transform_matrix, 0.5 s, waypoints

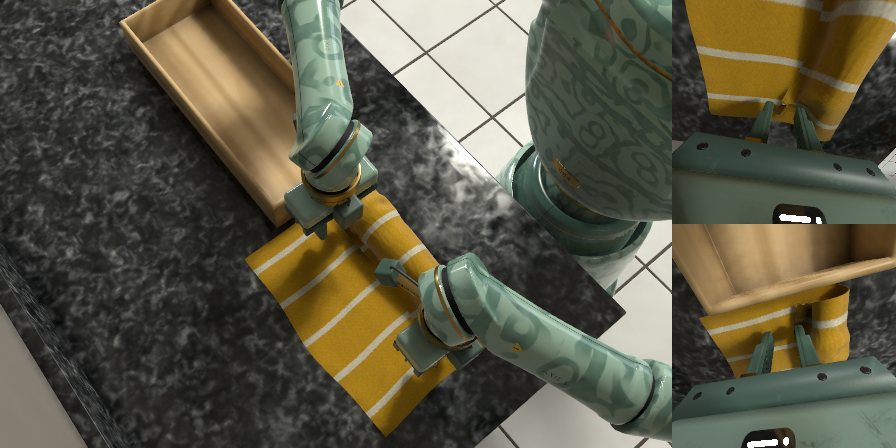R 562 -105 40, 0 0 -100, -100 -1 0, 30. L 559 109 39, 0 0 -100, -100 0 0, 30. Base. Camera 768 187 873, -23 -32 -92, -81 59 0
right matrix: 0.013 -1.000 -0.002 0.562 -1.000 -0.013 0.004 -0.105 -0.004 0.002 -1.000 0.040; gripper: 0.030
left matrix: 0.003 -1.000 -0.005 0.559 -1.000 -0.003 0.002 0.109 -0.003 0.005 -1.000 0.039; gripper: 0.030
base: 0.000 0.000 0.000

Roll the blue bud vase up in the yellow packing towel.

right matrix: 0.011 -1.000 0.006 0.589 -1.000 -0.011 0.001 -0.131 -0.001 -0.006 -1.000 0.101; gripper: 0.061
left matrix: 0.004 -0.979 0.204 0.586 -1.000 -0.003 0.001 0.101 0.000 -0.204 -0.979 0.105; gripper: 0.062
